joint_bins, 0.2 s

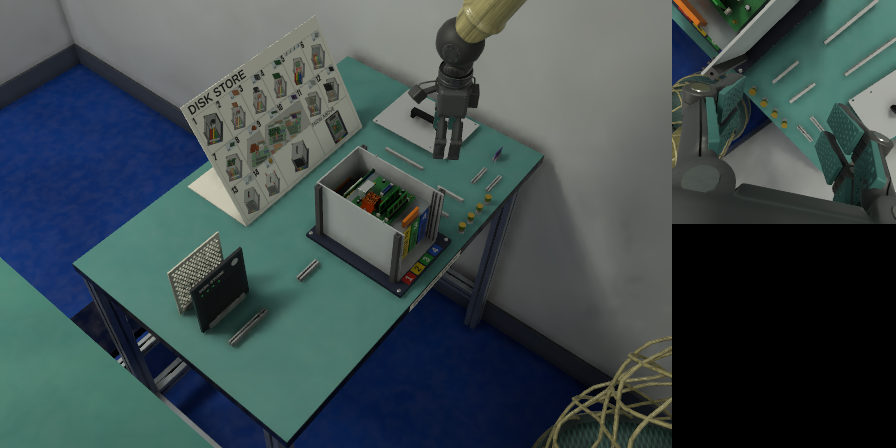R joints 150 10 -18 122 2 -28 -23, 580 -415 224, -2 1 -100, 0 -100 -1, 78. Torso joints 693. Base. Camera 699 627 1187, 6 -63 -77, -99 -10 0

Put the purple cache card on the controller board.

129 128 117 130 141 129 87 179 128 128 128 128
